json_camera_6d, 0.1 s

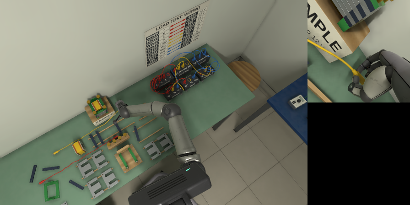R -207 42 1381, 6 33 94, -56 -77 30, 1, tips 15 29 90, 15 47 91, 5 38 53, -9 36 47. Base. Camera 1329, 1 -40 -92
{"arm": {"position": [-0.207, 0.042, 1.381], "rotation": [-0.829, 0.543, -0.132, -0.555, -0.774, 0.305], "gripper": 0.001, "thumb": [0.015, 0.029, 0.090], "index": [0.015, 0.047, 0.091], "middle": [0.005, 0.038, 0.053], "ring": [-0.009, 0.036, 0.047]}, "base": [0.000, 0.000, 0.000]}

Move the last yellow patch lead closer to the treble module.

{"arm": {"position": [-0.205, 0.030, 1.347], "rotation": [-0.829, 0.543, -0.131, -0.555, -0.774, 0.304], "gripper": 0.000, "thumb": [0.016, 0.037, 0.086], "index": [0.017, 0.040, 0.087], "middle": [0.005, 0.038, 0.053], "ring": [-0.008, 0.035, 0.048]}, "base": [0.000, 0.000, 0.000]}
